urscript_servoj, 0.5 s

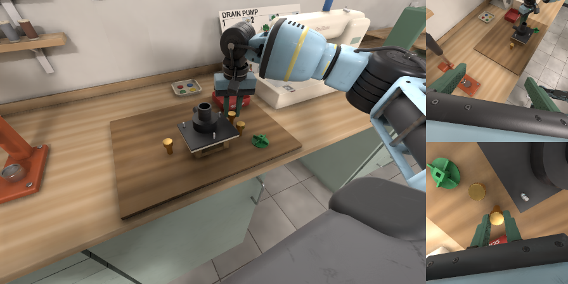R joints 120 47 -87 82 -89 95 -122, 583 -322 963, 0 0 -100, 40 92 0, 25. L joints 116 50 -32 99 -74 98 -14, 484 240 1274, 37 -65 -67, -92 -36 -16, 110. Torso joints 400. Base. Head -29 45. Camera 188 -39 1307, 63 -34 -70, -48 -88 0
servoj([2.0958, 0.8133, -1.5265, 1.4236, -1.5493, 1.6522, -2.1216]) # right
rq_move(197) # right
servoj([2.0331, 0.8704, -0.5582, 1.7360, -1.2871, 1.7134, -0.2507]) # left
rq_move(0) # left
set_torso([0.400])
set_base([0.000, 0.000, 0.0000])
set_head([-0.4977, 0.7792])

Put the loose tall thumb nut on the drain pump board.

servoj([2.0898, 0.8149, -1.5272, 1.4258, -1.5531, 1.6454, -2.1189]) # right
rq_move(162) # right
